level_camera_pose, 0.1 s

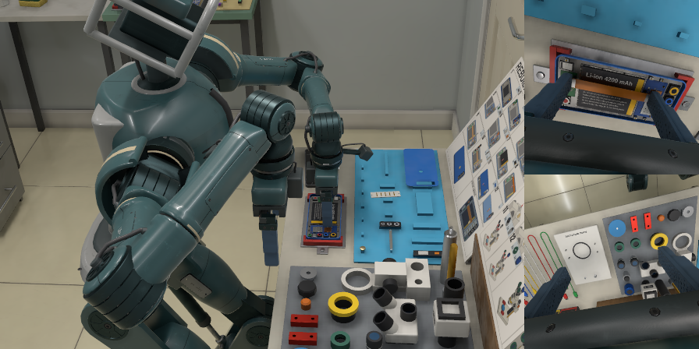R -24 734 896, 0 100 0, 11 0 99, 110. L 86 1027 1333, 2 100 0, -11 0 -99, 95. Base. Camera 1061, -3 57 82, 100 6 0
R494684474500600500511500599110 L522757583502600500489500401095 B500500500

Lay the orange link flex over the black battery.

L521758583504600499489500401092
